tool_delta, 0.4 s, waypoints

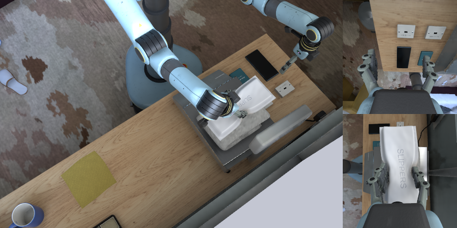R 222 1025 439, 48 81 34, 58 0 -81, 62. L 475 1117 652, -2 100 3, -82 0 -57, 104. Camera 1262, 0 93 37, 100 0 0

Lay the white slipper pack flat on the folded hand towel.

R478500531500500500497 L500501500
